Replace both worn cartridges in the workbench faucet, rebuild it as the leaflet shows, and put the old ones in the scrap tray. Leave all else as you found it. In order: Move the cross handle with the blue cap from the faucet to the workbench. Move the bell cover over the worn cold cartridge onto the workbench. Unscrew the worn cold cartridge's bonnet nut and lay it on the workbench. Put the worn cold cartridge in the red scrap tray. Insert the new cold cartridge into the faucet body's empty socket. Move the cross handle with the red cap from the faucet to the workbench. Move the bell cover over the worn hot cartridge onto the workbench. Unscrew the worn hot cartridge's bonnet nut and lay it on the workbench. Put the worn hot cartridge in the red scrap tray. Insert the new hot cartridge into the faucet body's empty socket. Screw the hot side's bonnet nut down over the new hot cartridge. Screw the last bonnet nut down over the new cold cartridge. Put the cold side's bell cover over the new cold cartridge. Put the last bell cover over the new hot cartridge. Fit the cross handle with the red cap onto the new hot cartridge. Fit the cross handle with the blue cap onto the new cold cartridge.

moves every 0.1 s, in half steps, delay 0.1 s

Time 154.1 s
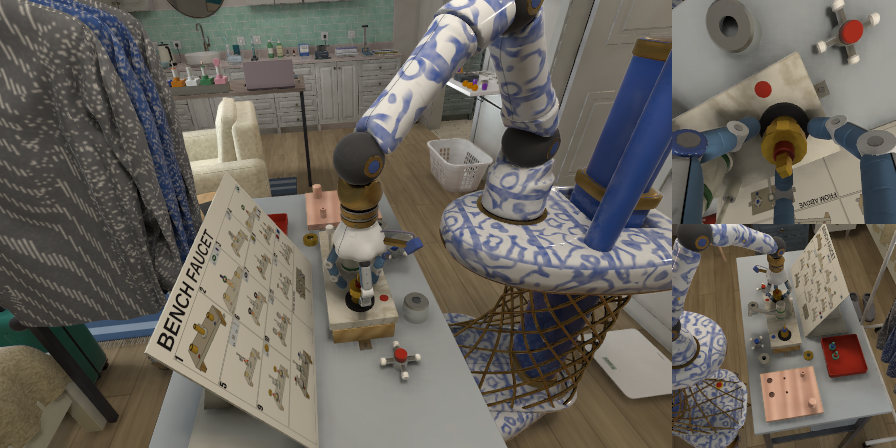C534 R510608358500600500430500429050t500467647i528516646m471517647e566500397

R500500500498394499500
R500498500498394499500
R500498500500396500500
R500500500500394500500
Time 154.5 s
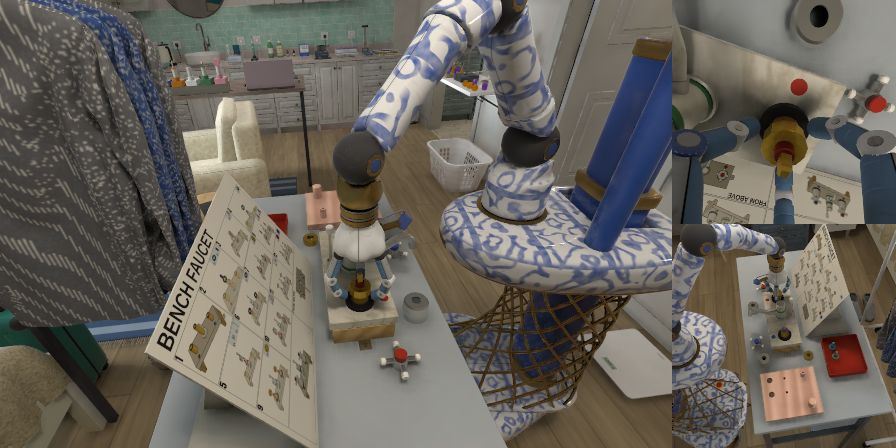C534 R510608358500600500502500400050t500467647i528516646m471517647e563500402

R500500500500396500500
R502500501500394500500
R502500501500394500500e489504516
R500500500500394500500
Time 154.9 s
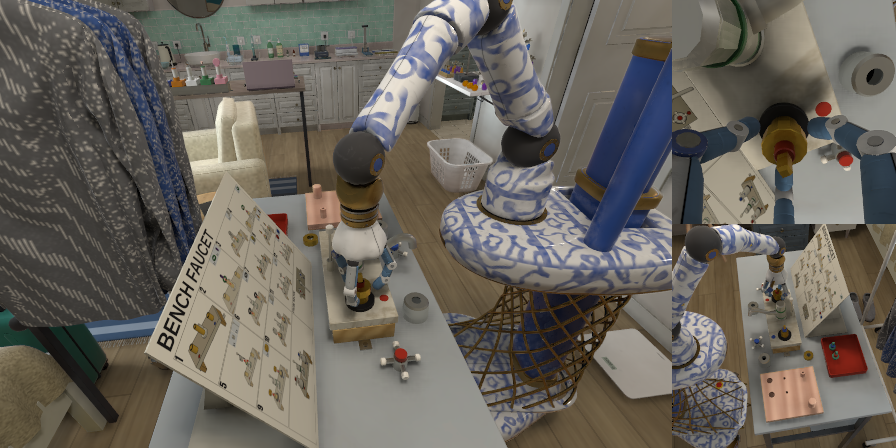C534 R510608358500600500566500425050t500467647i528516646m471517647e559501406

R500500500500394500500
R500500500498394499500
R500500500498396499500
R499498502500396500500
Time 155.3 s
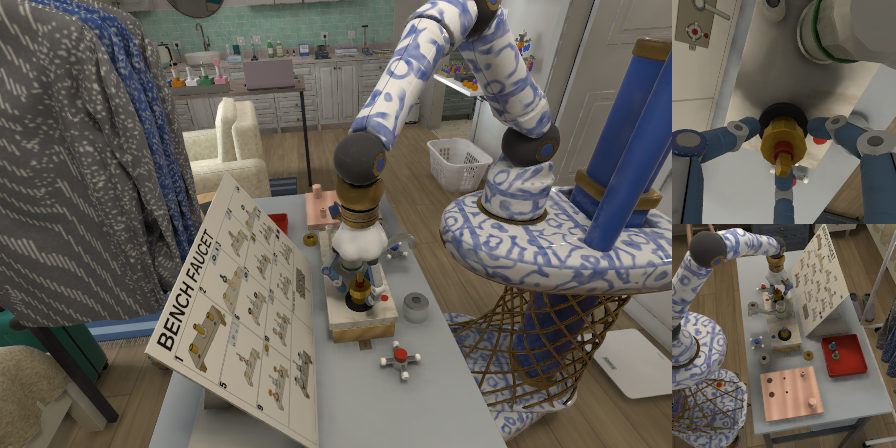C534 R510608358500600500600500507050t500467647i528516646m471517647e556502411

R500500500500394500500
R500502500500402500500t500503500i499499501m503498500e468522539
R500500500500436500500t500505500i497498501m505497500e469522541
R499498502500476500500i496498500
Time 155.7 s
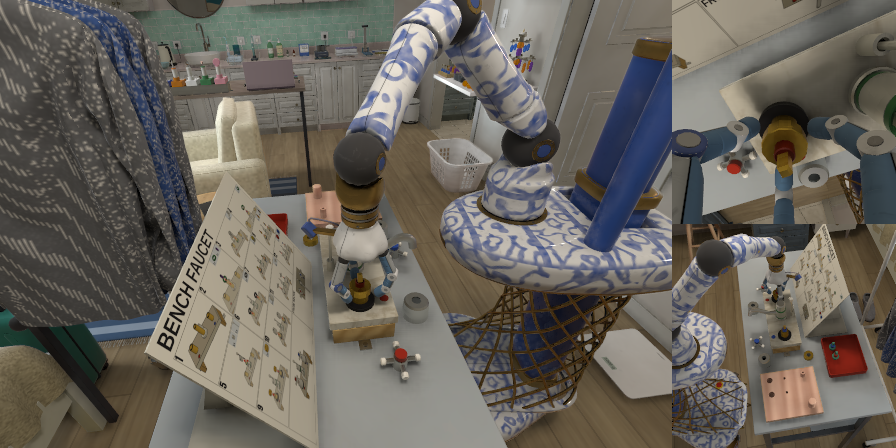C534 R510608358500600500572500569050t500467647i528516646m471517647e551506417

R501498498500494500500t500505500i495497500m505497500
Rt500505500i495497500m505497500
Rt500501500i499499500m502499500
Rt500508497i489493495m512493495
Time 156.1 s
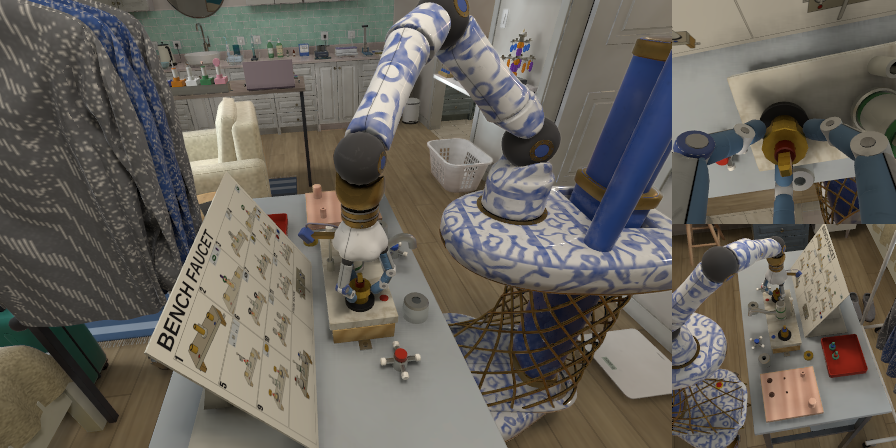C534 R510608358500600500557500582038t500473647i524514647m477513647e549507420

R499500502500508500500t500516493i479488489m521488489e494506508
R499500502500542500500t500518491i476486486m524487486e493506510
R500500500500578500500i477487488
R500500500500594500500t500519491i475486486m525485485
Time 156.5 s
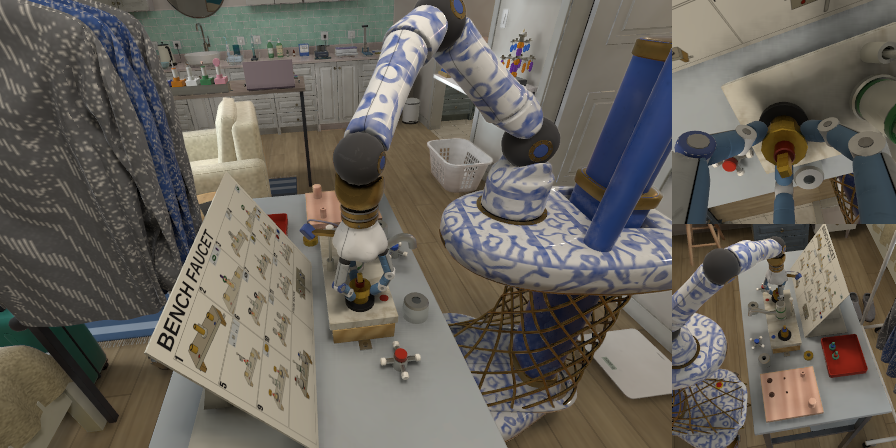C534 R510608358500600500568500574034t500475646i522512646m478513646e548508421

R502498501500596500500t500522489i472485483m528483482
R500498500500598500500t500523488i470484481m529482481
R500498500500598500500t500524488i469484481m529482480
R502498501500596500500
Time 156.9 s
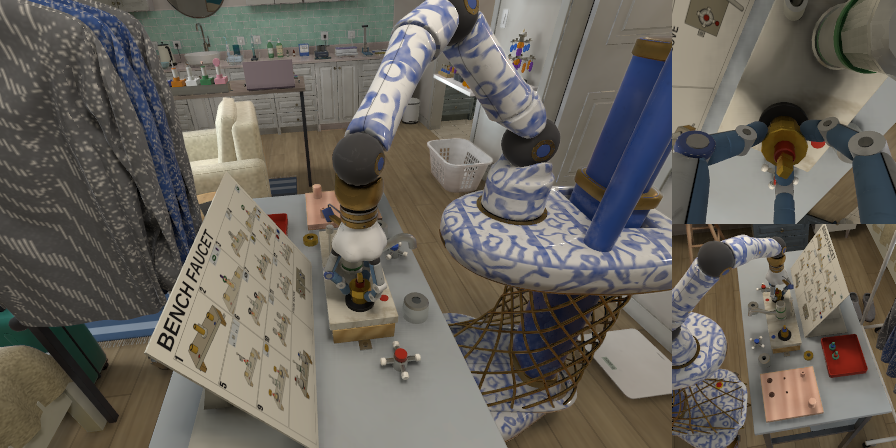C534 R510608358501600500600499501034t500475645i522512646m479513646e551505416

R502498501502596501500
R502498501502598501500
R502498501500596500500
R502498501500584500500
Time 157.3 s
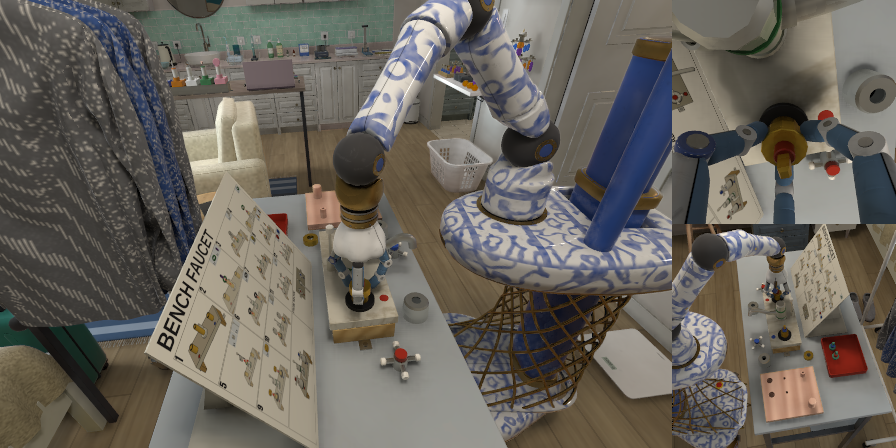C534 R510608358500600500574500433033t500475645i522512646m479512646e555503412

R502498501500572500500
R502498501500570500500
R502498501500568500500
R500498500502568501500
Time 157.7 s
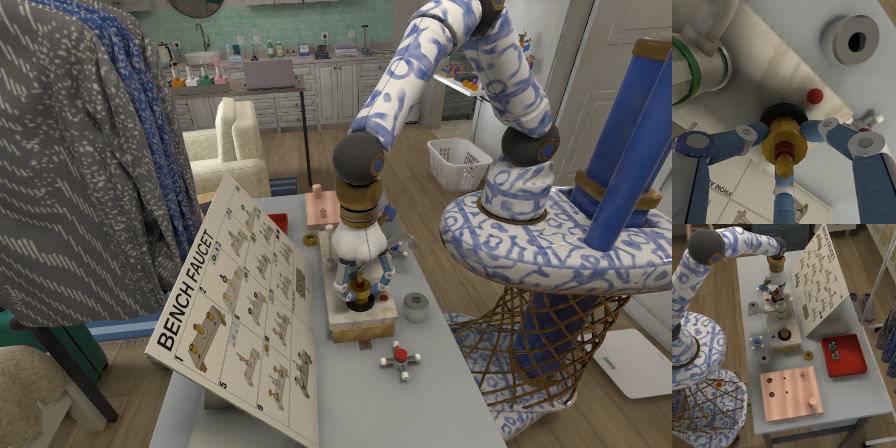C534 R510608358500600500526500404033t500475645i522512646m479512646e558502408

R500498500502568501500
R502498501500568500500
R502498501500568500500
R500498500500568500500m529481480
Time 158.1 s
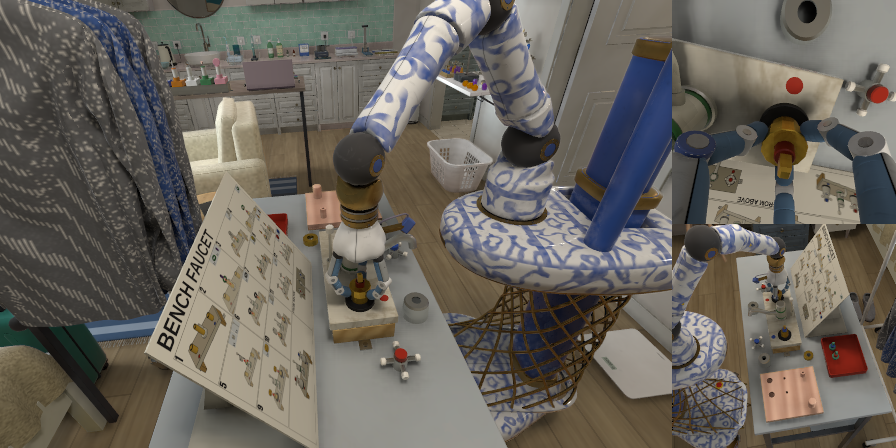C534 R510609358500600500475500403033t500476645i522512646m479513646e560501405

R500498500500568500500
R500498500500568500500
R500498500500568500500
R500498500500568500500i469485480
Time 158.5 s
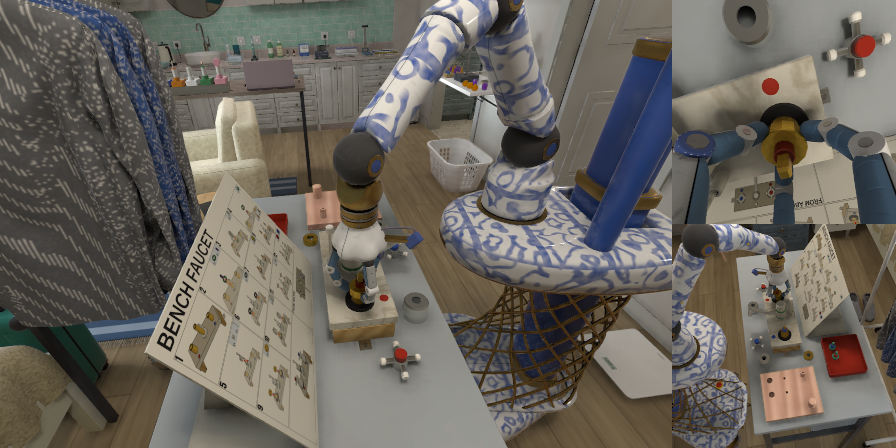C534 R510609358500600500430500429033t500475645i522512646m479512646e562500402

R500498500500568500500
R500498500500568500500
R500498500500568500500
R500498500502570501500
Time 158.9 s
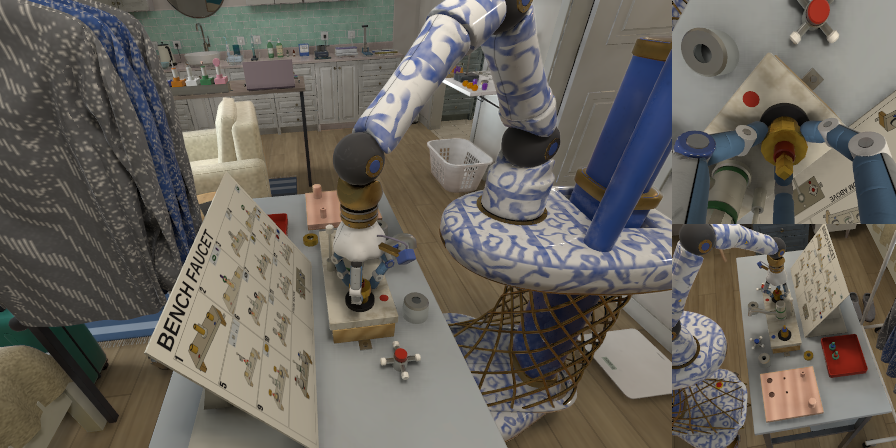C534 R510609358500600500404500473033t500475645i522513645m479512646e564500399

R500498500502570501500
R500498500500568500500
R500498500500566500500e513500482
R500498500500568500500
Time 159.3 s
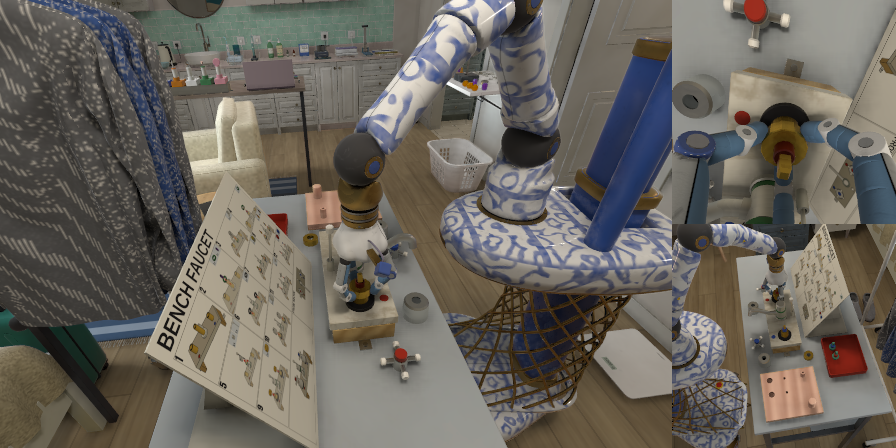C534 R510609358500600500403500525033t500475645i522513645m479512646e566500396

R500498500500570500500
R499498502500568500500
R500498500500568500500
R500498500500568500500
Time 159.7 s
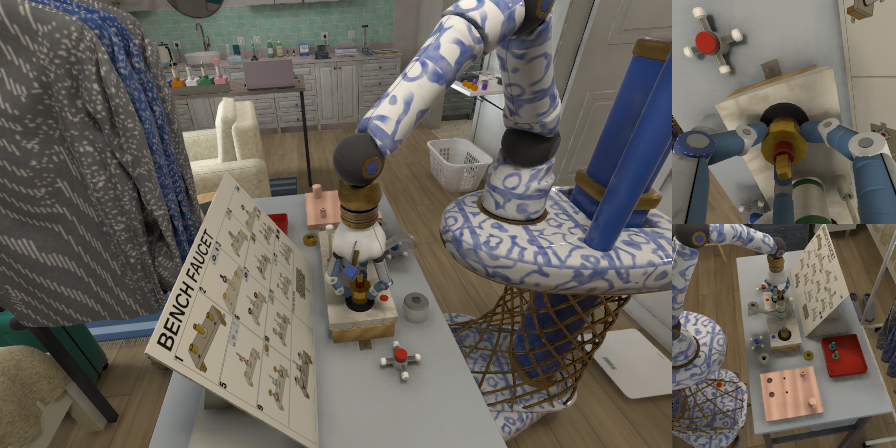C534 R510609358500600500429500570033t500475645i521513645m478512646e568500393

R499498502500568500500
R499498502500568500500i470484481
R500498500500568500500
R500498500500568500500
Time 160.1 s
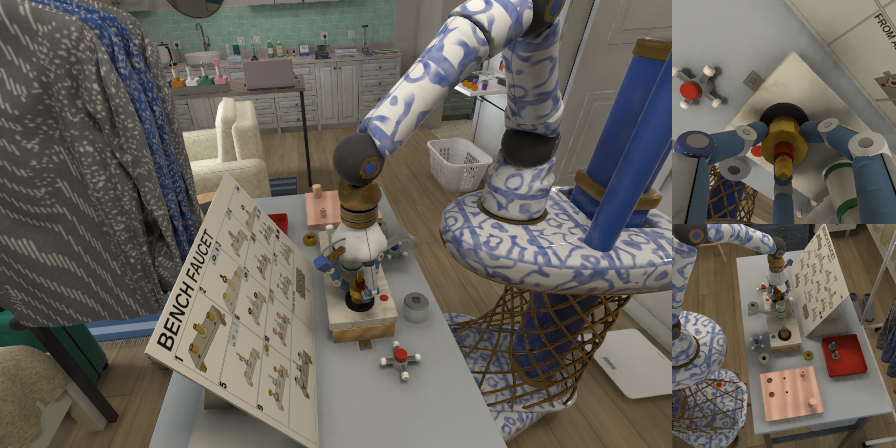C534 R510609358500600500474500596033t500475645i521513645m478512646e570501390

R500498500500568500500
R500498500502568501500
R499498502503568500500
R499498502500568500500
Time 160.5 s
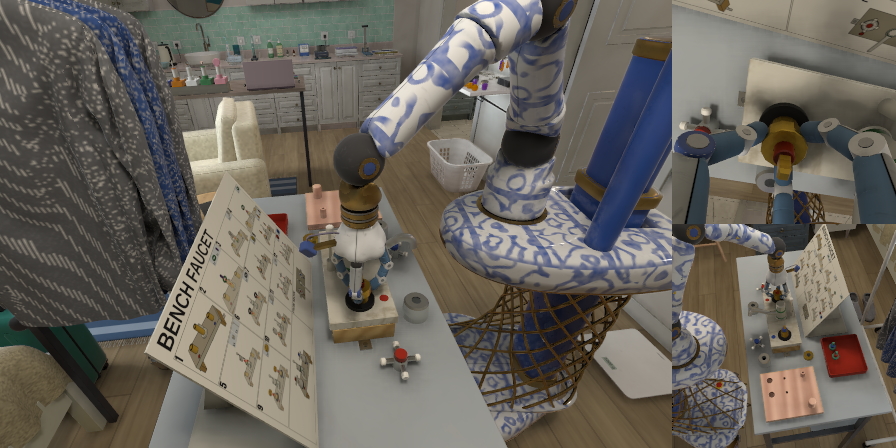C534 R510609358500600500525500597033t500475645i521513645m478512646e573502386

R499498502500568500500
R502498501500568500500
R499498502500568500500
R499498502500568500500
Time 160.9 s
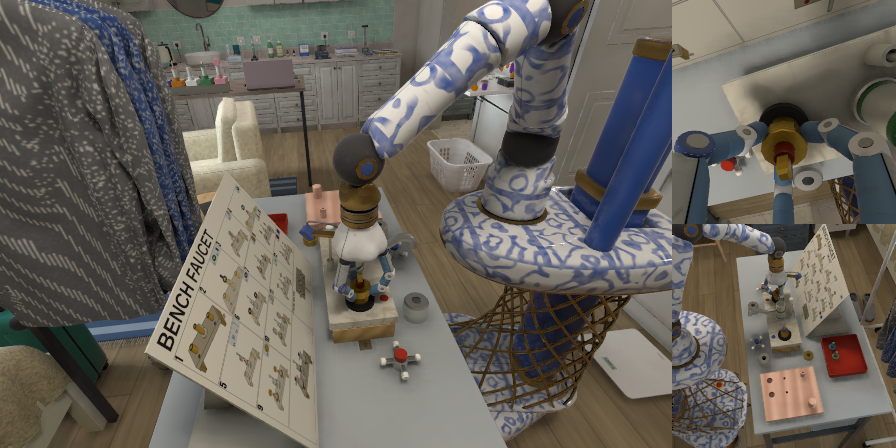C534 R510609358500600500570500571033t500475645i521513645m478512646e574503383

R499498502500564500500e516512474
R499498502500540500500
hold
hold
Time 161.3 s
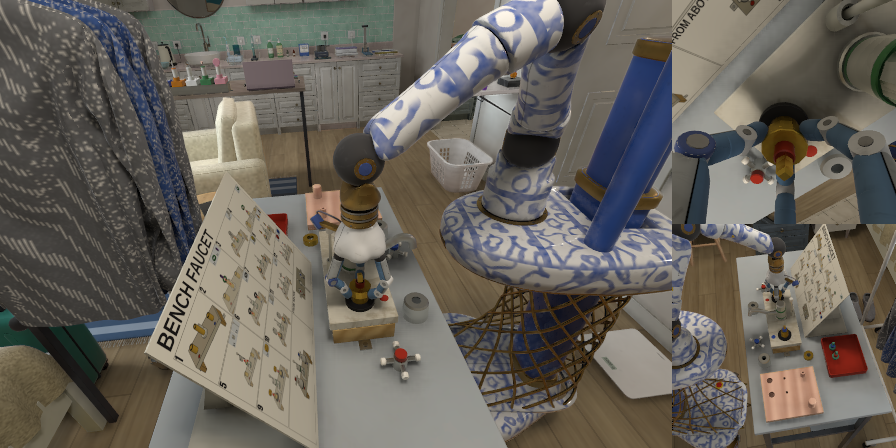C534 R510609358500600500591500542033t500476645i523511645m480513646e577505379

Rt500518492i475489488m522484487
R500498503500496500500t500506498i491496497m508494497
R500498503500494500500t500499500i501500500m499500500
R499498502500494500500t500499500i501500500m499501500
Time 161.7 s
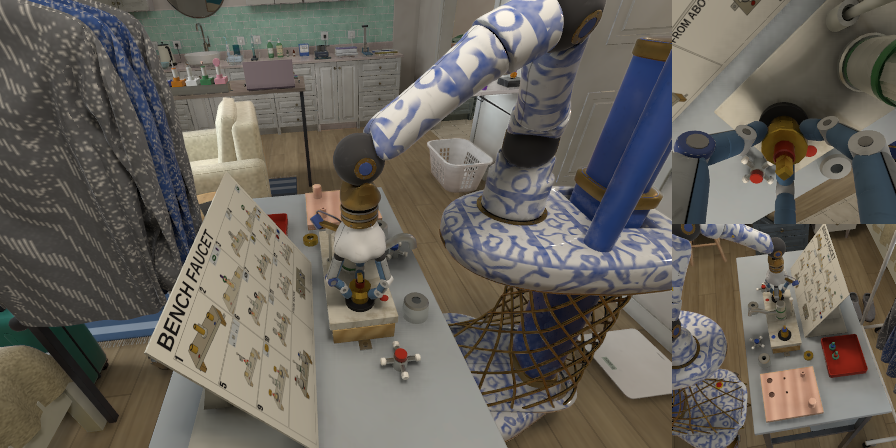C534 R510608358500600500590500543035t500474646i523511646m479514646e577504379

R499498502500488500500t500499500i501501500m499501500
R499498502500476500500t500498499i501501499m499501499
R502498501500448500500t500496499i503502499m498502499
R502500501500422500500t500497500i503501500
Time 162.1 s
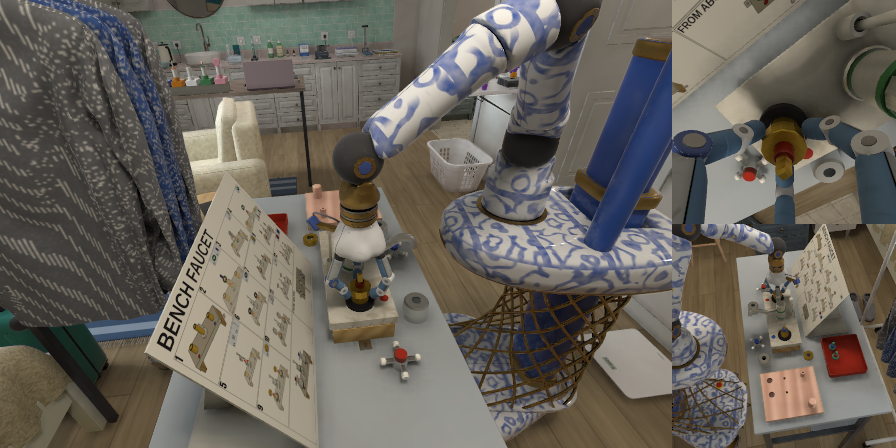C534 R510608358500600500583500556040t500472645i525513646m476515646e576504380

R500500500500408500500m498502500
R500500500500406500500t500499501i501502501m497501501
R500498500500408500500t500498501i501502501m497500501
R500498500500408500500i501502501
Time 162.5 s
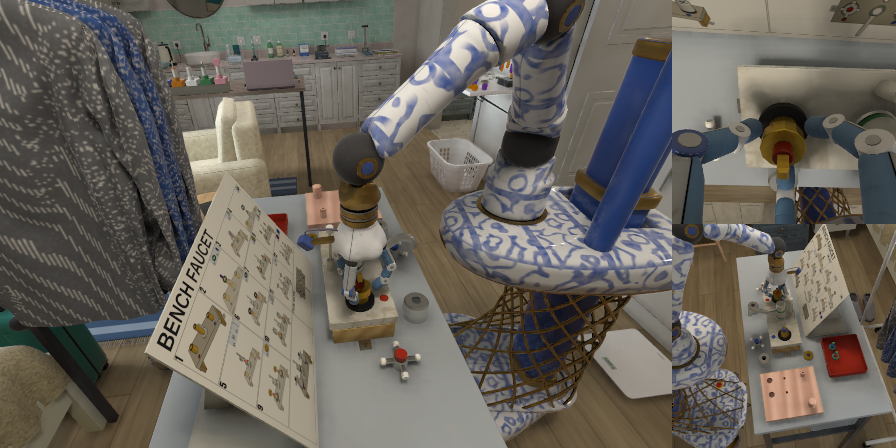C534 R510608358500600500528500596046t500469646i527514646m474517646e574502384

R500500500500408500500
R500500500498408499500t500499500i501501500m499500500
R500498500498406499500
R500498500500406500500
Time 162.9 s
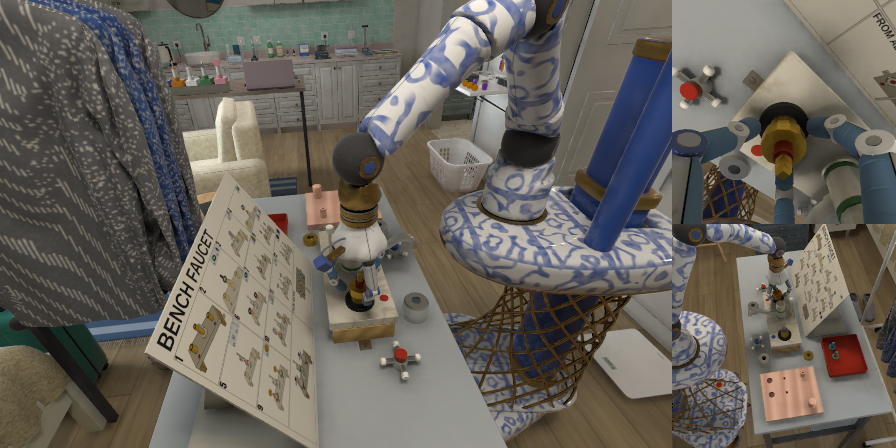C534 R510608358500600500459500591049t500468646i528516647m472517647e571501389

R502500501500408500500
R502500501498412499500t500502500i497499500m502498500
R500500500498444499500t500504500i495498500m504497500
R500500500500478500500t500504500m504497500
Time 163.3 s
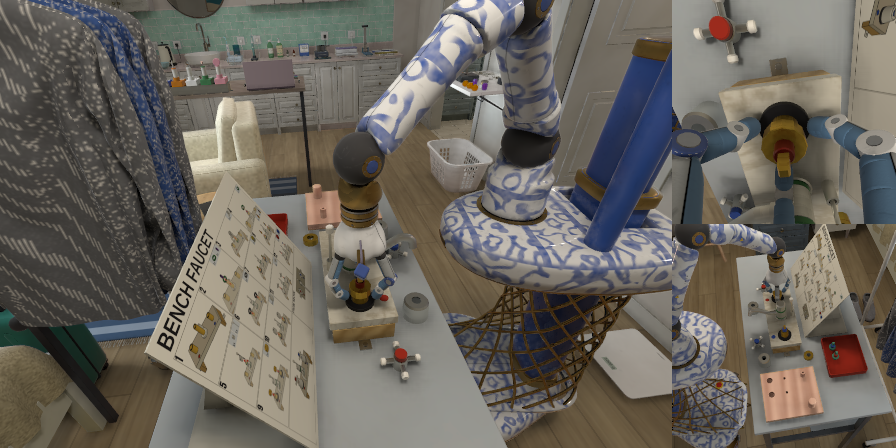C534 R510608358500600500412500547047t500468646i528516647m472516647e568500393

R500500500500494500500t500504500i496498500m505498500
Rt500504500i496497500m505498500
Rt500504500i496498500m504498500
Rt500504499i494497498m506497498
R500500500500504500500t500514495i481490491m518489491
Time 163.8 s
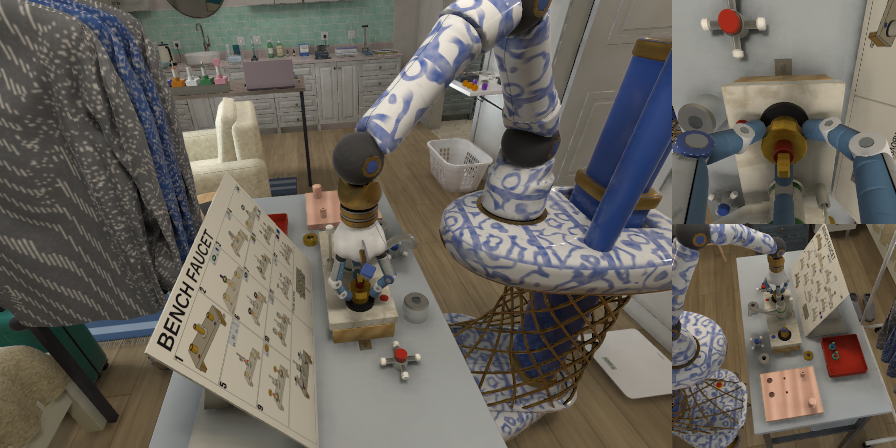C534 R510608358500600500409500542038t500473647i524514647m477513647e568500394

R500500500500526500500t500522489i471483482m528484482
R500498500500552500500m528484483
R500498500500564500500i473485484m526484484
R500498500500564500500i472486483
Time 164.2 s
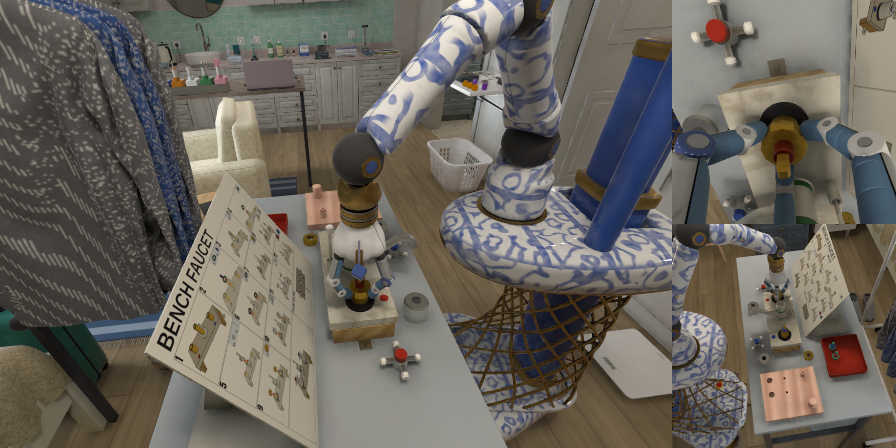C534 R510608358500600500420500559034t500475646i523512646m479513646e569501393

R500498500502564501500t500521490i470486482m526482483
R500498500502564501500m526481483
R500498500500564500500
R498498499500564500500t500522490i468488482m525480483
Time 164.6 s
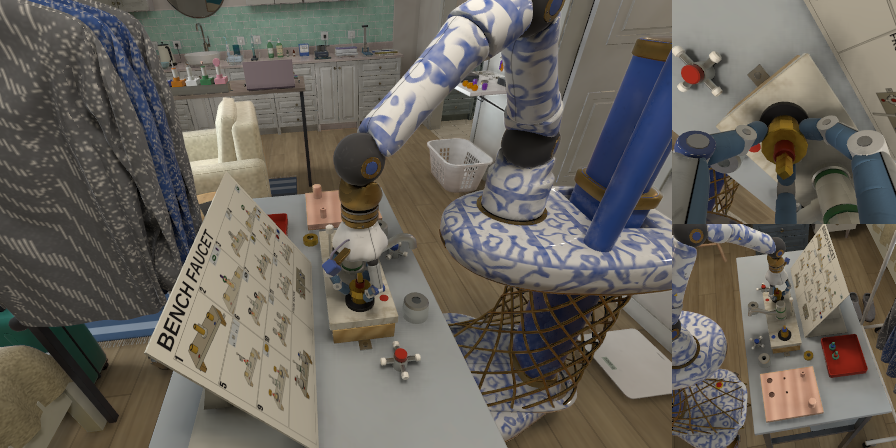C534 R510608358500600500457500590034t500475646i523510646m481514646e571501390

R497498500500566500500i467490482m523478484
R497498500500562500500t500521490i467493483m521476484
R499498502500548500500t500520490i467495483m519474484
R499500502500490500500i466497484m517473485
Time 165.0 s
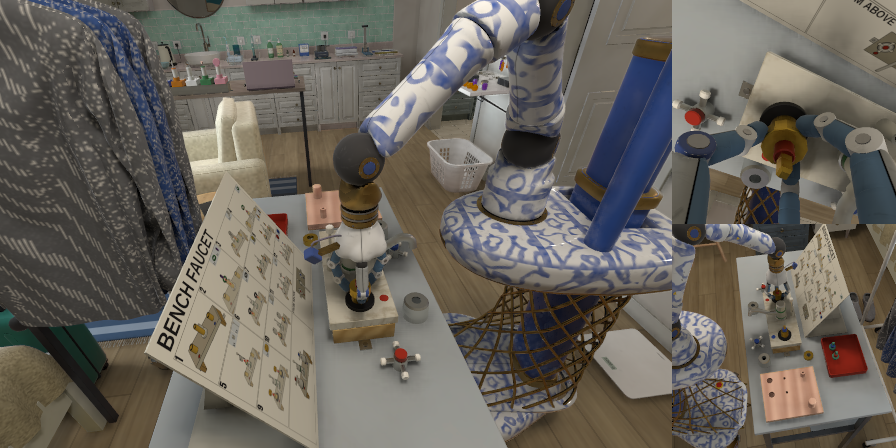C534 R510609358500600500503500600033t500475646i525506646m484518645e572502387

Ri466499484m516472485
hold
Rm519473484
hold
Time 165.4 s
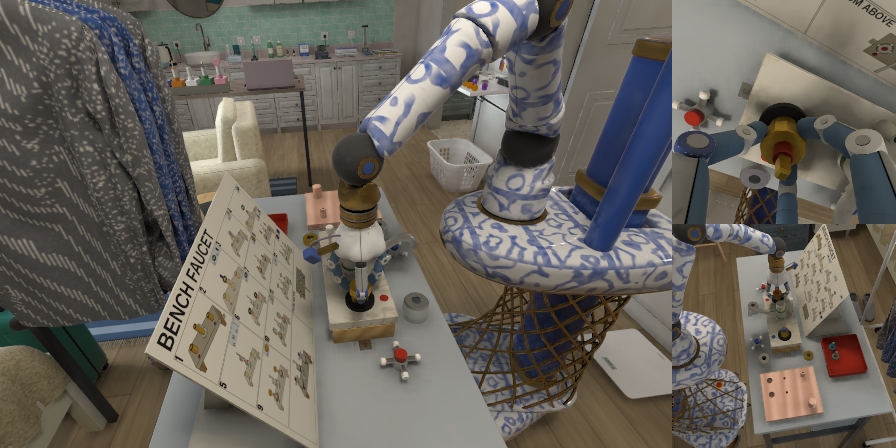C534 R510609358500600500497500600033t500475645i523508646m481516646e572502387

Rt500516493i475495488m518480488
R502498501t500505498i491499497m506493497
Rt500499500i500501500m499500500
Rt500499500i500501500m499500500
Rt500499500i500502500m498500500
R500498500t500498500i501502500m498500500
R500496500m498501500
R500490500500498500500t500495500i504506500m494502500
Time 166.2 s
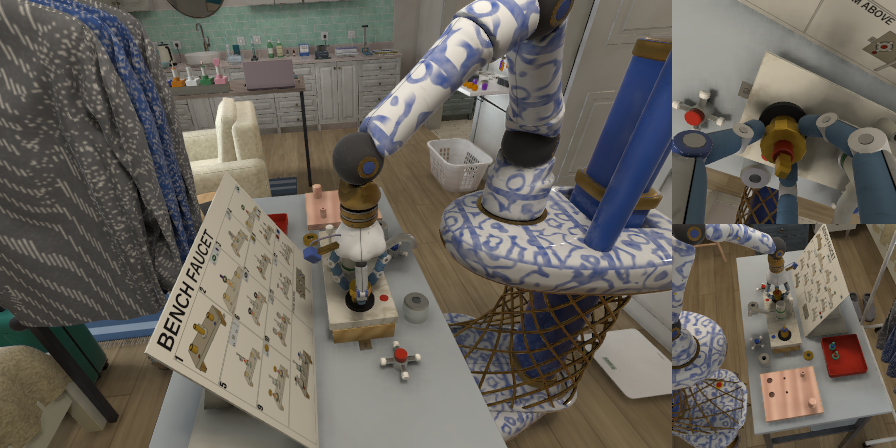C534 R510608358500600500498500600039t500472646i526509646m479517646e572501387

R500480500500492500500t500496500i503506500m494501500
R502464501500468500500m494500500
R498446506500444500500i501503500m496499500
R491428520500430500500
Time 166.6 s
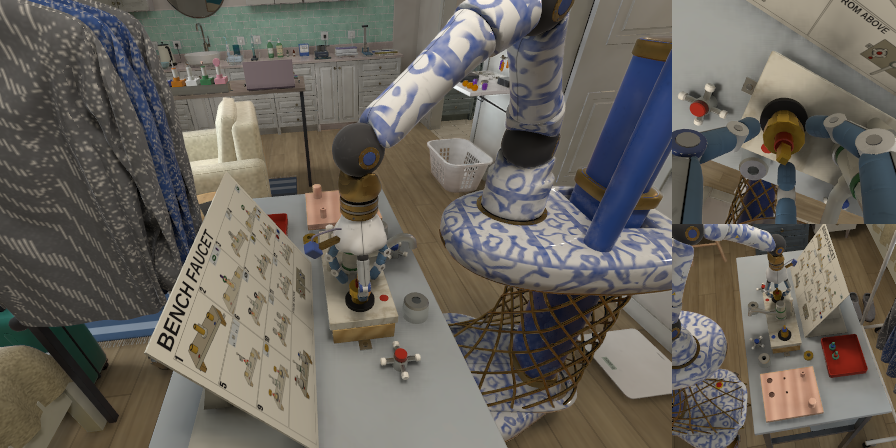C534 R510605358500600500492500600048t500468646i528514646m474518646e573500389

R484418537500422500500t500499501
R476426559500418500500
R468442573500414500500
R463460584501410498500
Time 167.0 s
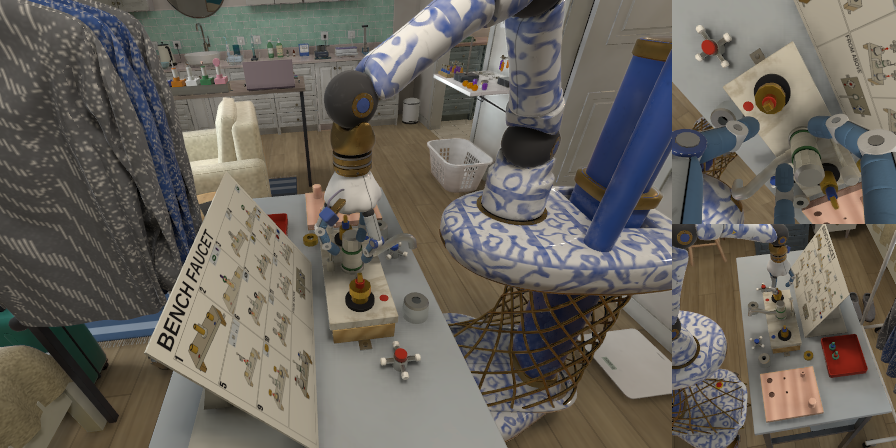C534 R507587366500600500435500576051t500466647i529516646m471517646e575494399

R462474588501408498500
R462490593500406500500
R461502595500402500500
R460514592500402500500
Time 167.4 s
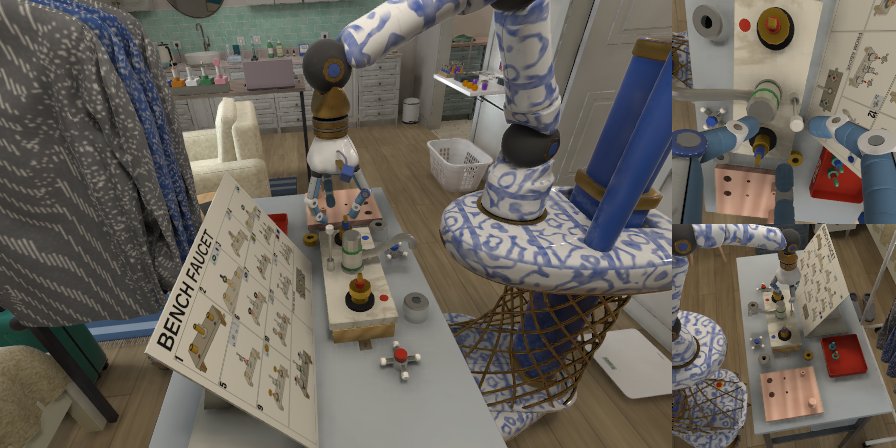C534 R498581386500600500401500516051t500466647i529516646m471517646e572493409

R462524588500402500500
R464536587500400500500
R466544584500402500500
R469556576500404500500
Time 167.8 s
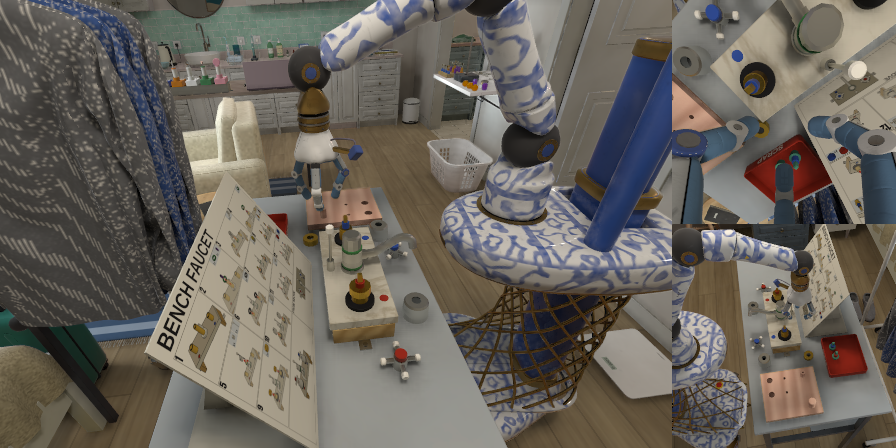C534 R490587406501600500417500445051t500466647i529516646m471517646e565495417

R472568568499406502500
R476578559499408502500
R481584548500412503500
R487588532500416503500
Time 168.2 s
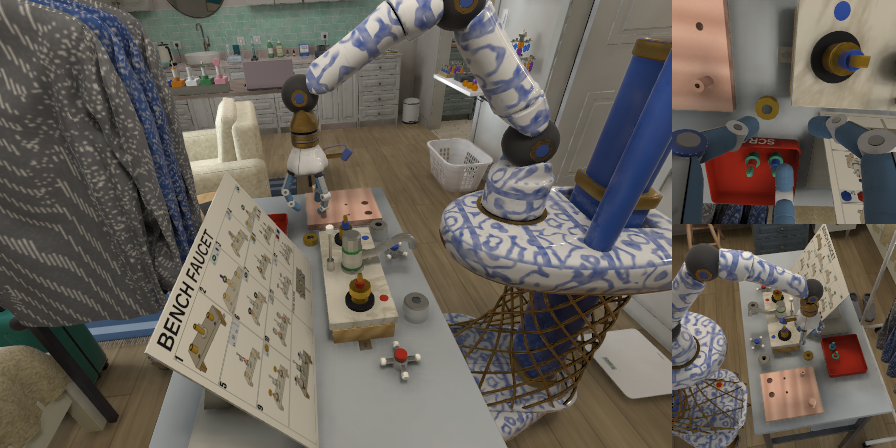C534 R484599420501600500465500406051t500466647i529516646m471517646e555501426

R491584520502422501500
R496564509500426500500e471528517
R499540504499434502500
R500518500500462503500
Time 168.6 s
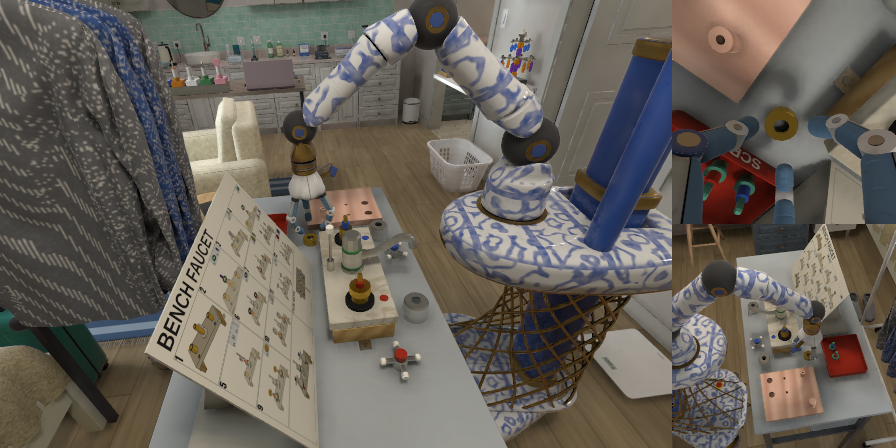C534 R481619426501600500533500406051t500466647i529516646m471517646e547509432

R500504500502488501500
R501500498500498500500
hold
hold
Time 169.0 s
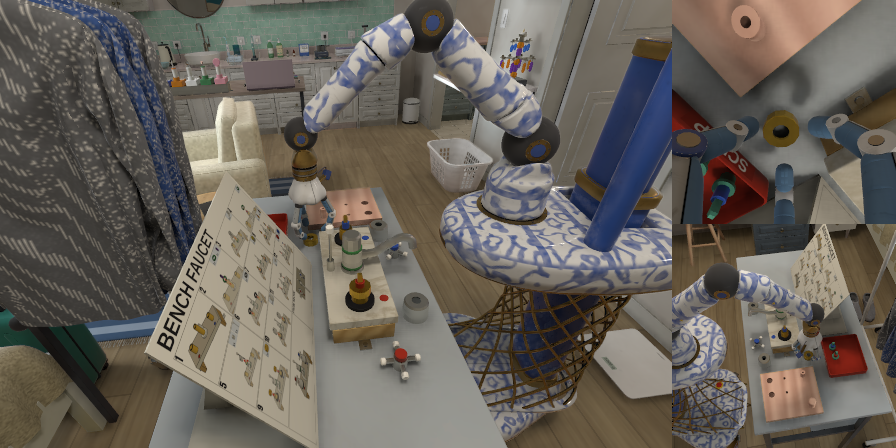C534 R481621426500600500549500413051t500466647i529516646m471517646e546510433

hold
hold
R500498500
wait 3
R495504497
R489510495
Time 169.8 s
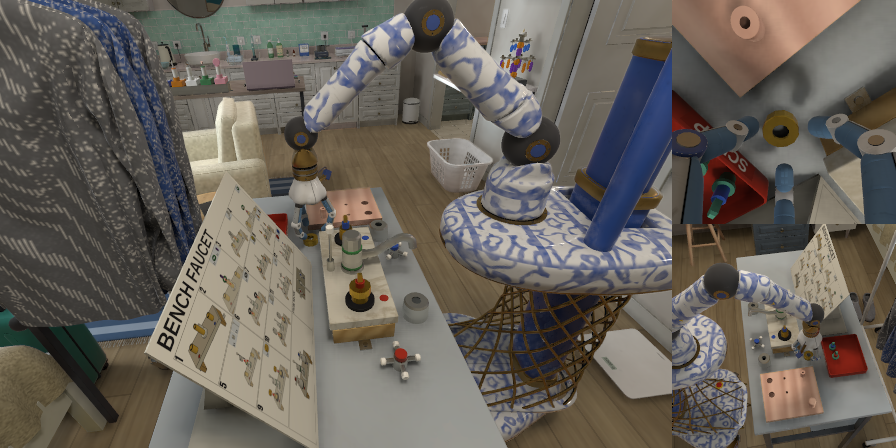C534 R481621426500600500549500413051t500466647i529516646m471517646e546510433

R492520497
R497530500
R500530500
R500522500t500504500i498500501m501499501
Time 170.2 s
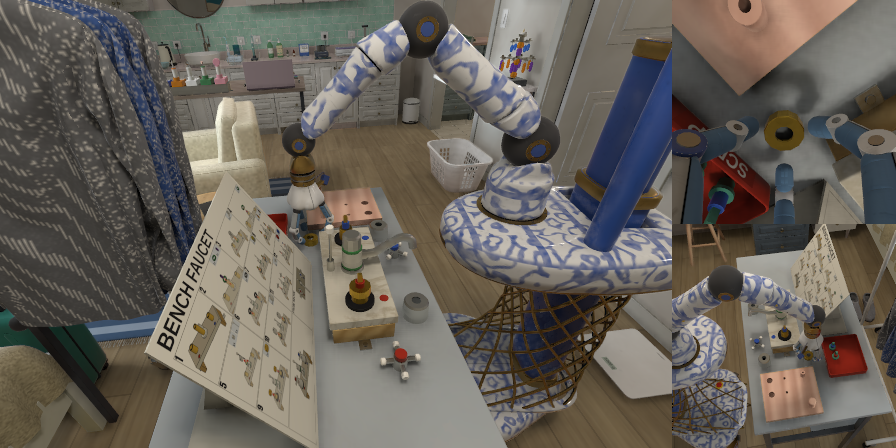C534 R480626426500600500549500413051t500466647i529516646m471517646e544513433

R502512501t500506500i493497501m506496501
R502504501i492496500m509495500
R500500500t500506500i495497500m505497500
Rt500502499i498499499m502499499
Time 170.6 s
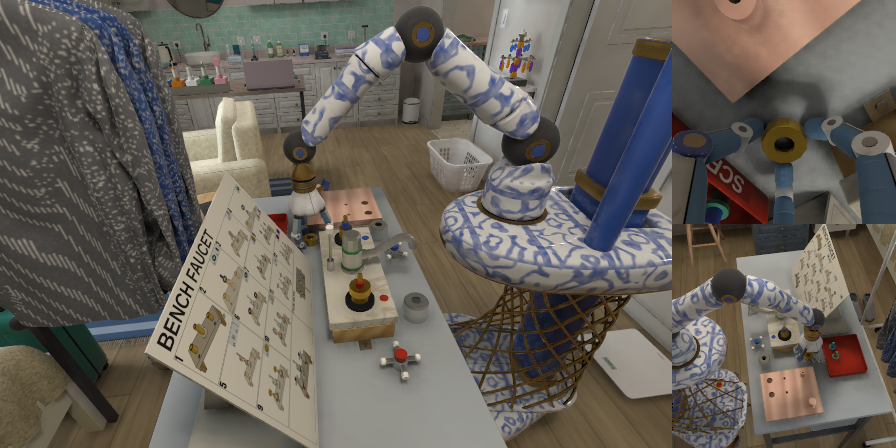C534 R480629426500600500549500413041t500471647i524514647m475514647e542514433

R500500500t500506498i493496497m506496497
Rt500510496i486492494m513492494
Rt500514495i483490492m517490492
Rm516491493
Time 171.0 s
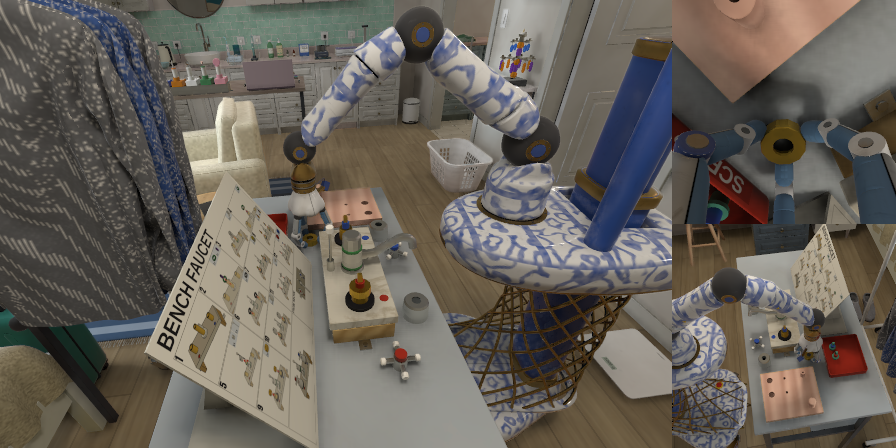C534 R480629426500600500549500413035t500474646i522513646m478513646e542514433

R500496500
R500488500
R500478500500498500500
R503462500500482500500
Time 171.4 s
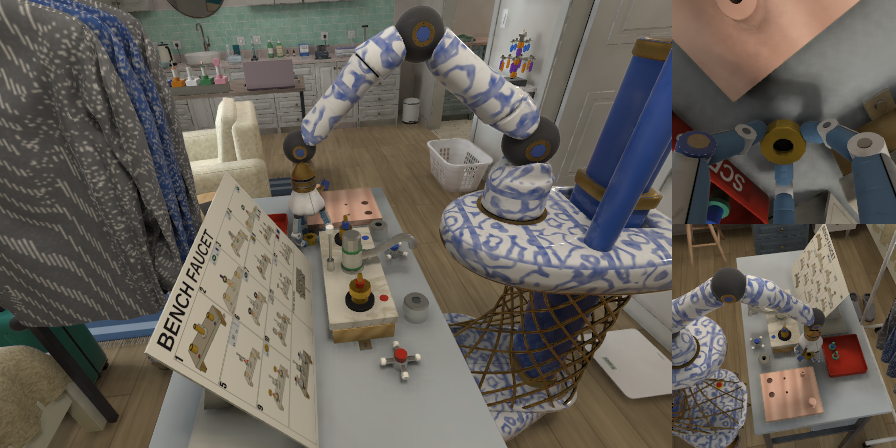C534 R479628426500600500549500413034t500474646i521513646m479512646e543514433

R505444496500464500500
R514426490500448500500
R523414482500436500500
R536416474500430500500
